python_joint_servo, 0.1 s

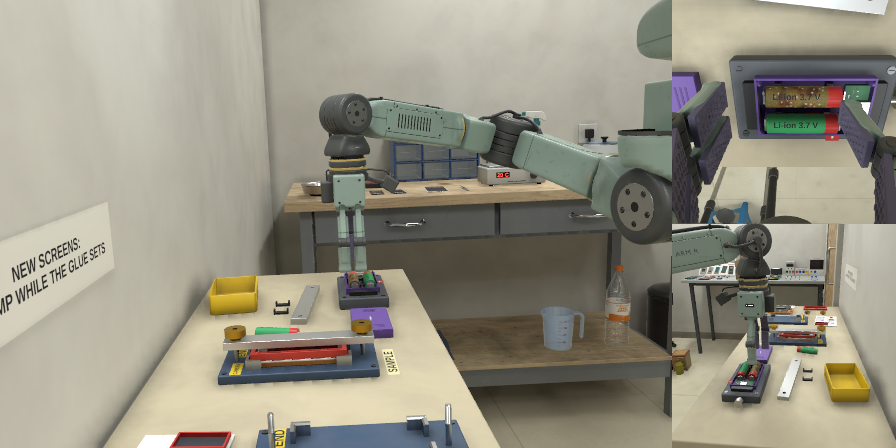R joints 67 102 -78 103 105 -99 31, 693 -115 79, 0 0 -100, 13 -99 -1, 78. Torso joints 608. Base. Camera 596 900 314, 12 -98 -17, -99 -11 -4
arm.servo_j([1.170, 1.786, -1.359, 1.796, 1.836, -1.723, 0.542])
arm.gripper.move(0.078)
torso.move(0.608)
base.move(0.000, 0.000, 0.000)

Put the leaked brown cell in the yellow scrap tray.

arm.servo_j([1.181, 1.785, -1.365, 1.769, 1.823, -1.726, 0.502])
